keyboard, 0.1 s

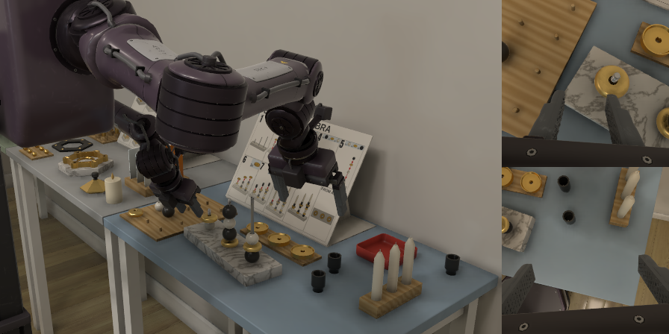R 113 439 1028, 23 90 36, 84 0 -55, 110. L -152 619 1391, 31 80 51, 86 0 -52, 42. Base. Camera 709, 0 34 94, 100 0 0

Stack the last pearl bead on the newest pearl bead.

L> a10 f2 w14 q4
